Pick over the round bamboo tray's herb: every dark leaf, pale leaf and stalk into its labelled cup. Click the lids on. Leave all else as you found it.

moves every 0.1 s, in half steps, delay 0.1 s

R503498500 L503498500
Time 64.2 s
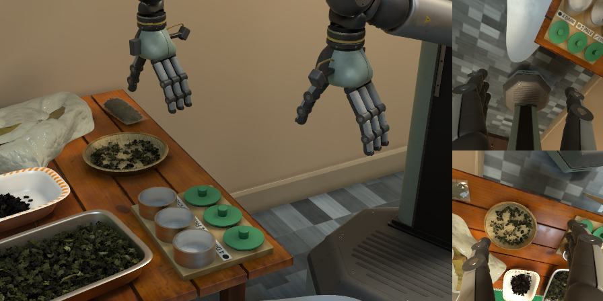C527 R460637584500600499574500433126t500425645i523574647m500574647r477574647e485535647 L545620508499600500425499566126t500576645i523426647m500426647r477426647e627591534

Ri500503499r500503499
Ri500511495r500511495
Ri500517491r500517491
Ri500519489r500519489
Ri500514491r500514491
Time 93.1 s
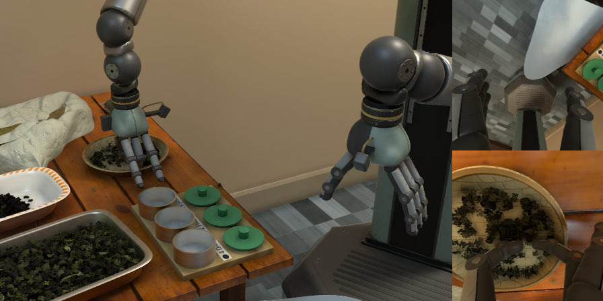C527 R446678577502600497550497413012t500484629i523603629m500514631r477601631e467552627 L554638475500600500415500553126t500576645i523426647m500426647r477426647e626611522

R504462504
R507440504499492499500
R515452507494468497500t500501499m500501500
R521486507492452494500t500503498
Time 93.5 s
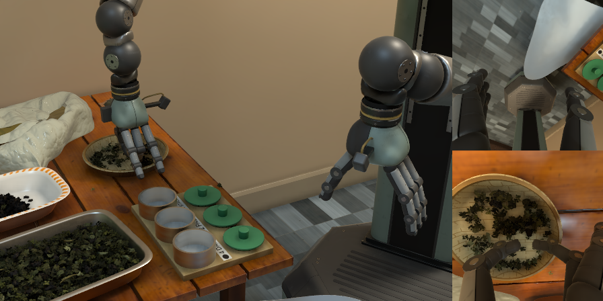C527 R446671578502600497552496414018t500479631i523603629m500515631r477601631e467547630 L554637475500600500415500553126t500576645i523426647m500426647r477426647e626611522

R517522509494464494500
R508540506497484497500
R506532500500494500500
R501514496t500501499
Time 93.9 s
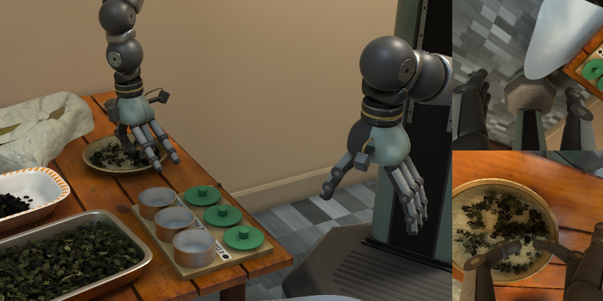C527 R450674579507600494571491430016t500482630i523603629m500515631r477601630e468548631 L554638475500600500415500553126t500576645i523426647m500426647r477426647e626611522

R499506496
R499504499e497502491
R500504497
R500504497
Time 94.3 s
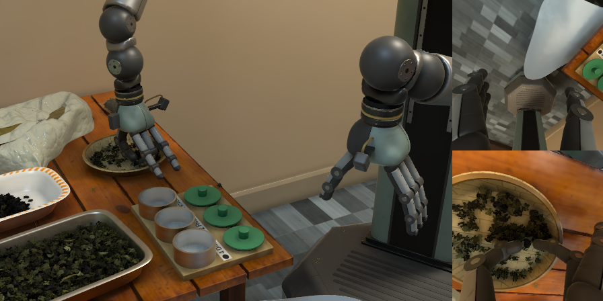C527 R449677579506600494571491430015t500483629i523603629m500515631r477601630e467550629 L554638475500600500415500553126t500576645i523426647m500426647r477426647e626611522

R500506497
R500506497
hold
hold
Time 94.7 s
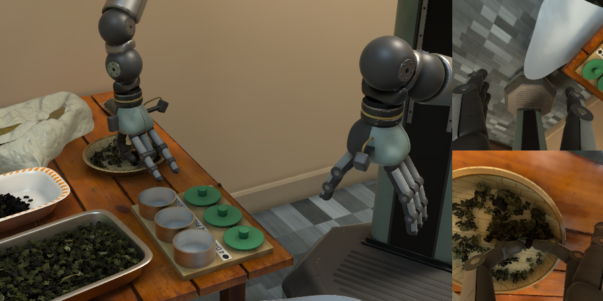C527 R449678578506600494571492430014t500483628i523603629m500515630r477601630e467550628 L554637475500600500415500553126t500576645i523426647m500426647r477426647e626611522

hold
R503498497t500502501m500497500r500501499
R503496497t500503501m500495500
R503498497t500504501
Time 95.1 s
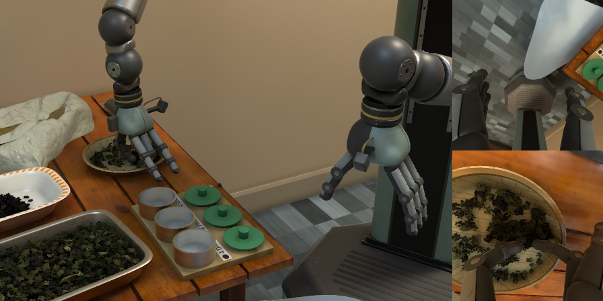C527 R449678578506600494571492430014t500483628i523603629m500515630r477601631e467550628 L554638475500600500415500553126t500576645i523426647m500426647r477426647e626611522

R503502500t500504500m500495500r500502498
Rt500499500i500499501m500499499
Rt500501499i500496503m500496497r500501499
Rt500502499i500494505m500494497r500497502
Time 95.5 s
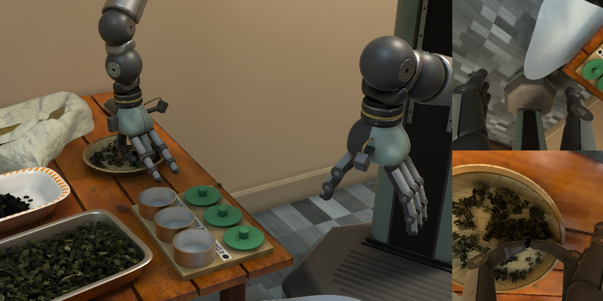C527 R449678578506600494571492430007t500487628i523603629m500511631r477600631e467550628 L554637475500600500415500553126t500576645i523426647m500426647r477426647e626611522

R501502501i500494505r500495504
Ri500494505r500495504
Ri500494505r500497502
Ri500493505
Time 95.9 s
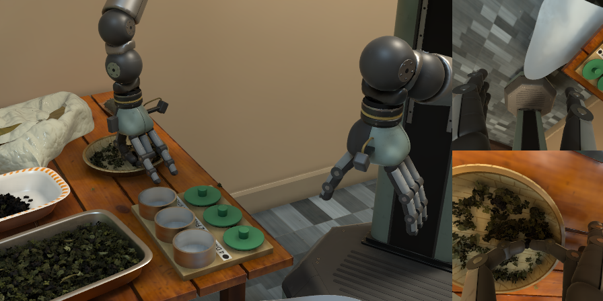C527 R449678578506600494571492430006t500487628i523597634m500511630r477593637e467551628 L554637475500600500415500553126t500576645i523426647m500426647r477426647e626611522

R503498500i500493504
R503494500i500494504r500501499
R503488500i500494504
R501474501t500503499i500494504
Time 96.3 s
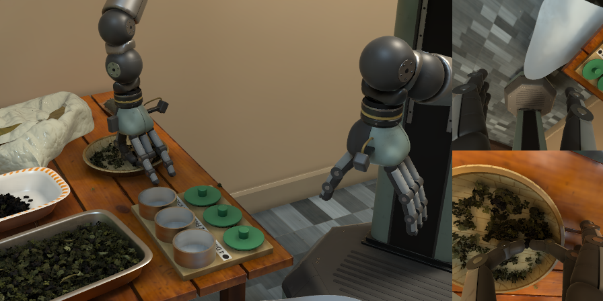C527 R449677578506600494571492430006t500487628i523589639m500510630r477588641e467550628 L554638475500600500415500553126t500576645i523426647m500426647r477426647e626611522

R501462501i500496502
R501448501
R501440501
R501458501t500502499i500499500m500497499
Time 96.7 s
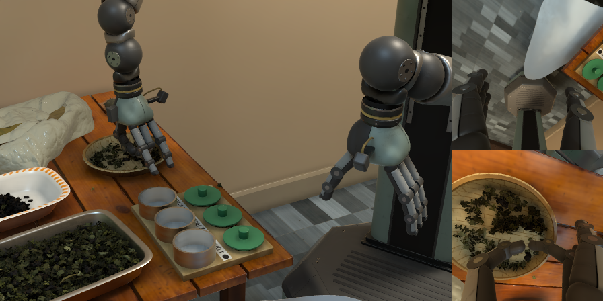C527 R449670578506600494571491430002t500488628i523583643m500507629r477587642e467546631 L554637475500600500415500553126t500576645i523426647m500426647r477426647e626611522

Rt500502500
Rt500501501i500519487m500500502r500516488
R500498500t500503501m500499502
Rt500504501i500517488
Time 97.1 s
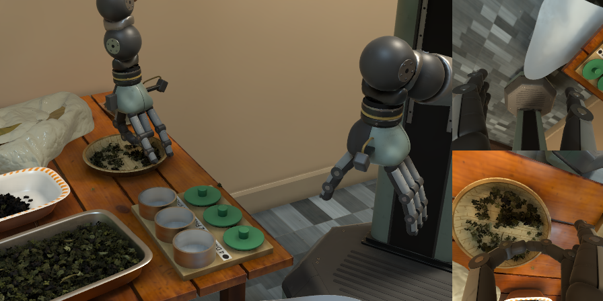C527 R449665578506600494571491430000t500490628i523586641m500506629r477589640e467543633 L554638475500600500415500553126t500576645i523426647m500426647r477426647e626611522

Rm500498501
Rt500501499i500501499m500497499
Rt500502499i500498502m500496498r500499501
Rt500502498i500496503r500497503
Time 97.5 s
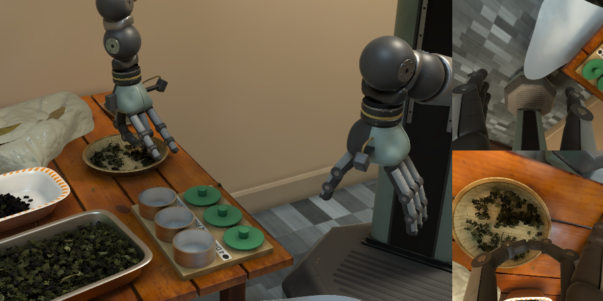C527 R449665578506600494571491430000t500491629i523602630m500506631r477601630e467543633 L554637475500600500415500553126t500576645i523426647m500426647r477426647e626611522

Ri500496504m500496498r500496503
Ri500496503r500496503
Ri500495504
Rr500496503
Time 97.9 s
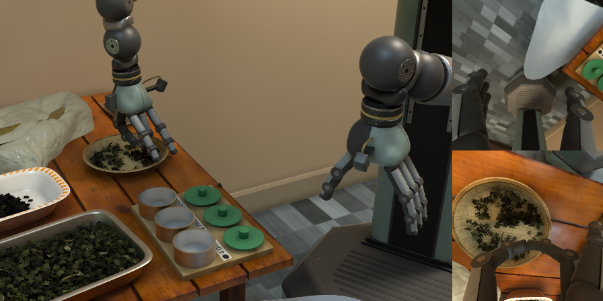C527 R449665578506600494571491430000t500491629i523597634m500505631r477597634e467543633 L554638475500600500415500553126t500576645i523426647m500426647r477426647e626611522

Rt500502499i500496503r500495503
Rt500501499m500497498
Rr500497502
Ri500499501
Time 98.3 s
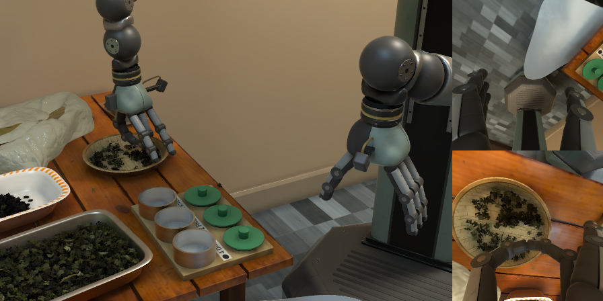C527 R449665578506600494571491430000t500491629i523593637m500505631r477592637e467543633 L554638475500600500415500553126t500576645i523426647m500426647r477426647e626611522

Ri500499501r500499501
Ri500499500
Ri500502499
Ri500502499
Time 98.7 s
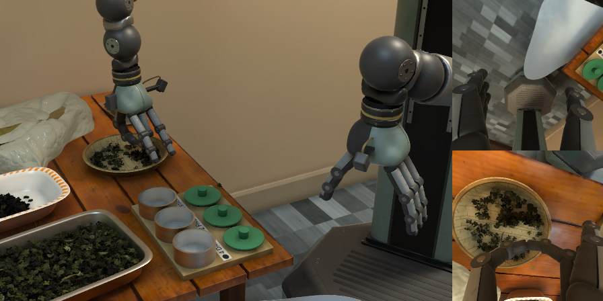C527 R449665578506600494571491430000t500491629i523592638m500505630r477591638e467543633 L554638475500600500415500553126t500576645i523426647m500426647r477426647e626611522

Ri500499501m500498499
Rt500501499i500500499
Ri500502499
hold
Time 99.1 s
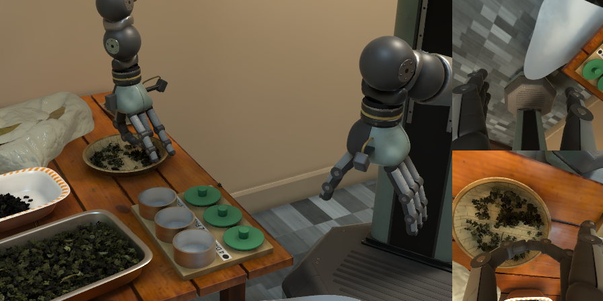C527 R449665578506600494571491430000t500491629i523591639m500505630r477591638e467543633 L554638475500600500415500553126t500576645i523426647m500426647r477426647e626611522

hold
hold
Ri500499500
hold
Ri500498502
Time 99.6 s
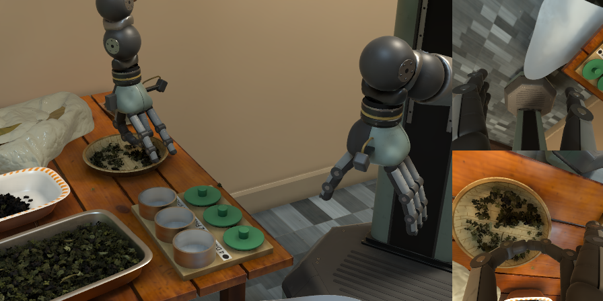C527 R449665578506600494571491430000t500491629i523595635m500505630r477591638e467543633 L554638475500600500415500553126t500576645i523426647m500426647r477426647e626611522

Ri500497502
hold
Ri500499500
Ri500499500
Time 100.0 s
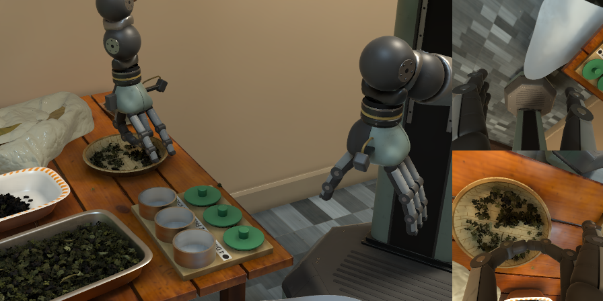C527 R449665578506600494571491430000t500491629i523591638m500505630r477591638e467543633 L554638475500600500415500553126t500576645i523426647m500426647r477426647e626611522

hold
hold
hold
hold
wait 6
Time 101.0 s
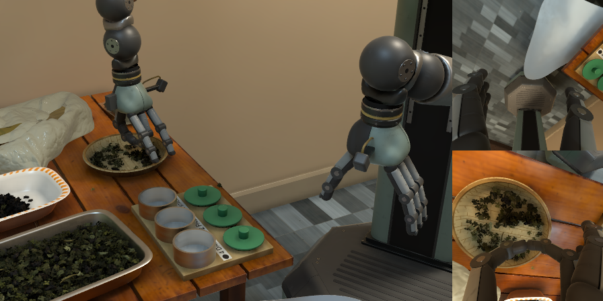C527 R449665578506600494571491430000t500491629i523590638m500505630r477591638e467543633 L554638475500600500415500553126t500576645i523426647m500426647r477426647e626611522

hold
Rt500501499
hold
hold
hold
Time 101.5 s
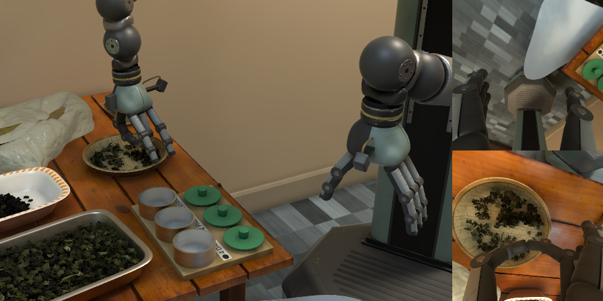C527 R449665578506600494571491430000t500490629i523590638m500505630r477591638e467543633 L554638475500600500415500553126t500576645i523426647m500426647r477426647e626611522

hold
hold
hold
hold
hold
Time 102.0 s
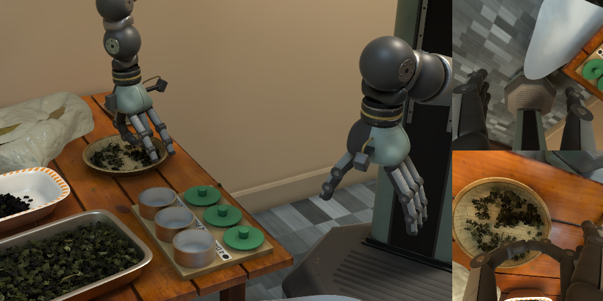C527 R449665578506600494571491430000t500490629i523590638m500505630r477591638e467543633 L554638475500600500415500553126t500576645i523426647m500426647r477426647e626611522

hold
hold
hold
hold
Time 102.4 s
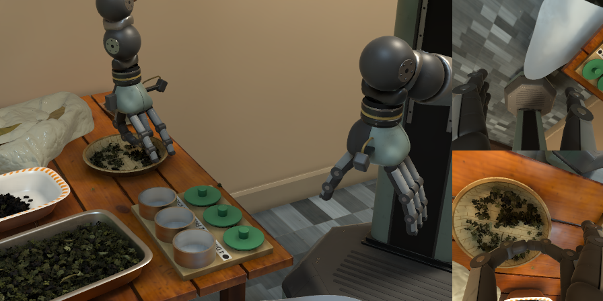C527 R449665578506600494571491430000t500490629i523590638m500505630r477591638e467543633 L554638475500600500415500553126t500576645i523426647m500426647r477426647e626611522

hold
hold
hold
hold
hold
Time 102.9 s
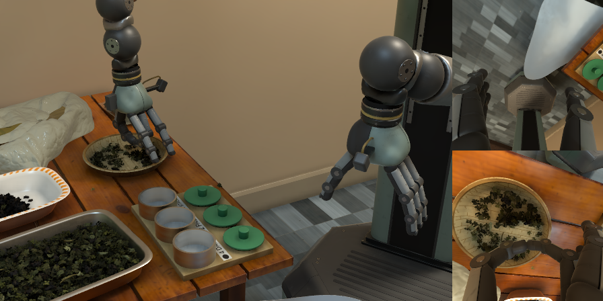C527 R449665578506600494571491430000t500490629i523590638m500505630r477591638e467543633 L554638475500600500415500553126t500576645i523426647m500426647r477426647e626611522

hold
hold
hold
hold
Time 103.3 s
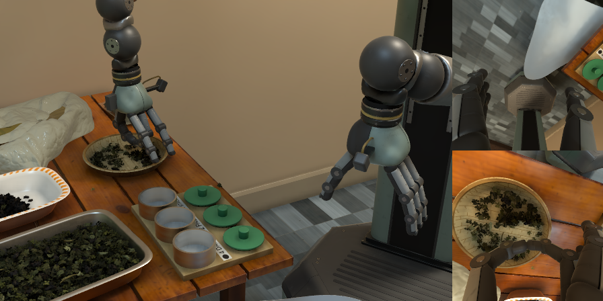C527 R449665578506600494571491430000t500490629i523590638m500505630r477591638e467543633 L554638475500600500415500553126t500576645i523426647m500426647r477426647e626611522

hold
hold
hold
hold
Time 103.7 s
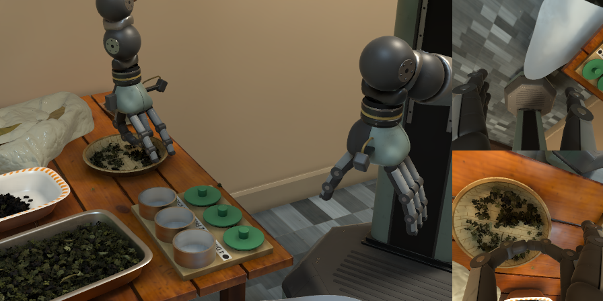C527 R449665578506600494571491430000t500490629i523590638m500505630r477591638e467543633 L554638475500600500415500553126t500576645i523426647m500426647r477426647e626611522

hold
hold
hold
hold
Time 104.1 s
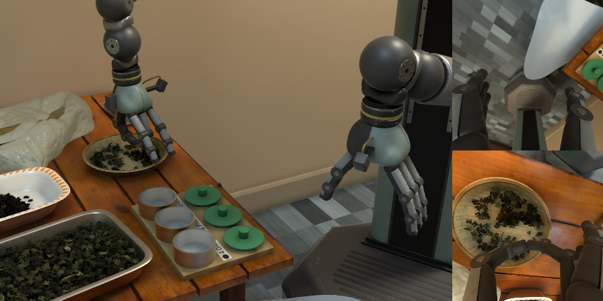C527 R449665578506600494571491430000t500490629i523590638m500505630r477591638e467543633 L554638475500600500415500553126t500576645i523426647m500426647r477426647e626611522

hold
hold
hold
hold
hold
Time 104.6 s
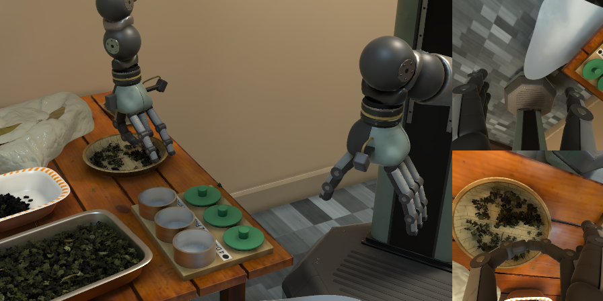C527 R449665578506600494571491430000t500490629i523590638m500505630r477591638e467543633 L554638475500600500415500553126t500576645i523426647m500426647r477426647e626611522

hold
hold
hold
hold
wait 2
